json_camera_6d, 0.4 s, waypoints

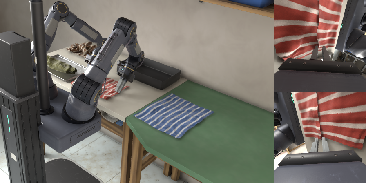R -106 -7 1845, -46 88 -8, 44 30 84, 12. L -304 -88 1964, -46 88 -7, -44 -30 -85, 14. Base. Camera 919, 7 -87 -49
{"right": {"position": [-0.106, -0.007, 1.845], "rotation": [-0.770, -0.354, 0.531, 0.442, 0.303, 0.844], "gripper": 0.012}, "left": {"position": [-0.304, -0.088, 1.964], "rotation": [0.770, 0.358, -0.529, -0.443, -0.298, -0.846], "gripper": 0.014}, "base": [0.000, 0.000, 0.000]}

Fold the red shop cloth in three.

{"right": {"position": [-0.097, -0.016, 1.852], "rotation": [-0.770, -0.355, 0.530, 0.444, 0.298, 0.845], "gripper": 0.014}, "left": {"position": [-0.295, -0.097, 1.971], "rotation": [0.770, 0.355, -0.530, -0.446, -0.294, -0.845], "gripper": 0.014}, "base": [0.000, 0.000, 0.000]}
